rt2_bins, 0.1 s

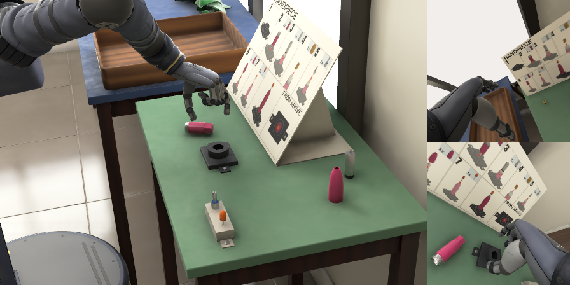R 455 -329 97, 5 -17 -98, 93 -36 11, 42, tips 15 8 124, 15 86 126, 6 44 74, -10 40 66, -22 39 60. L 508 -23 334, 0 0 -100, -100 0 0, 96, tips 15 12 123, 21 -106 124, 4 -106 125, -13 -107 122, -28 -104 102. Base. Camera -37 -1609 822, 31 80 -51, 92 -39 -6

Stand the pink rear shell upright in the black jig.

0 128 132 128 123 128 142 138 128 128 128 128 128 128 128 128 128 128 128 128 128 128 128 128 128 128 128 128 128 0 128 128 128 128 128 128 128 128 128 128 128 128 128 128 128 128 128 128
